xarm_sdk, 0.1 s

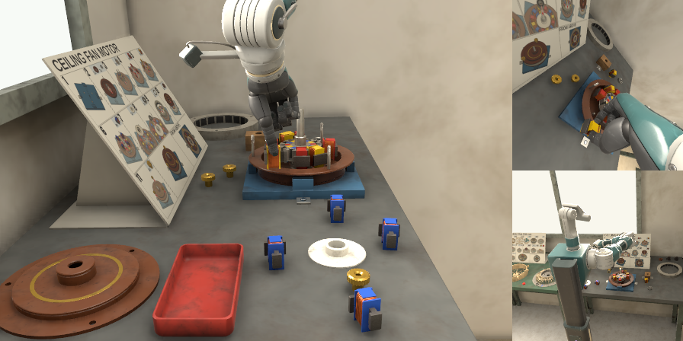R 508 -76 97, -17 11 -98, -1 -99 -11, 4, tips 14 33 124, 16 59 125, 7 44 68, -10 41 60, -21 40 55. Base. Camera 487 688 332, 6 -94 -34, -100 -5 -4
arm.set_servo_cartesian([508.4, -75.6, 97.0, -173.4, 9.7, 0.8])
arm.set_gripper_position(34)
arm.move_thumb(14.3, 32.7, 123.8)
arm.move_index(16.4, 59.2, 125.1)
arm.move_middle(6.7, 43.9, 67.7)
arm.move_ring(-9.7, 40.7, 60.0)
arm.move_little(-20.7, 40.3, 54.7)
base.move(0.0, 0.0, 0.0)

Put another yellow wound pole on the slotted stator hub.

arm.set_servo_cartesian([511.5, -125.3, 123.7, -170.1, 9.9, 21.4])
arm.set_gripper_position(0)
arm.move_thumb(19.3, 60.7, 111.7)
arm.move_index(20.9, 32.6, 112.4)
arm.move_middle(6.7, 43.9, 65.5)
arm.move_ring(-9.7, 41.7, 57.0)
arm.move_little(-20.7, 39.7, 53.5)
base.move(-0.1, 0.0, 0.0)
